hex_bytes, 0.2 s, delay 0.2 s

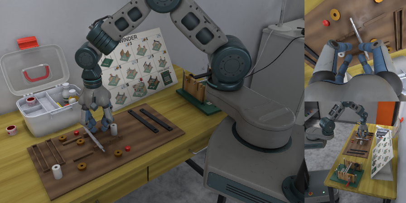R -191 545 735, 0 100 0, -83 0 56, 32, tips 0 -26 157, 25 0 157, 0 26 157, -26 0 157. Base. Camera 624, 0 52 85, 100 0 0

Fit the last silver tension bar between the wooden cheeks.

84C83884E7F5803649CC3800800800800800800800800800800800800800800800
